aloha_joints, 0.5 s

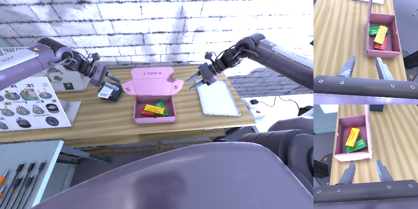R joints 105 86 -106 99 -64 38 37, 465 -335 185, 17 67 -72, 97 -26 -1, 50. L joints 102 29 -113 67 -49 54 41, 586 57 188, -18 -67 -72, -97 26 0, 50. Torso joints 760. Base. Head -18 56. Camera 124 -27 609, 53 -17 -83, -31 -95 0
[1.773, 0.500, -1.978, 1.176, -0.850, 0.949, 0.718, 0.45, 1.830, 1.496, -1.856, 1.732, -1.113, 0.665, 0.648, 0.45, 0.760, 0.000, 0.000, 0.000, -0.314, 0.976]

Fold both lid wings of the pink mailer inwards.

[1.772, 0.506, -1.974, 1.185, -0.850, 0.941, 0.724, 0.45, 1.818, 1.440, -1.851, 1.664, -1.102, 0.687, 0.637, 0.45, 0.760, 0.000, 0.000, 0.000, -0.313, 0.977]
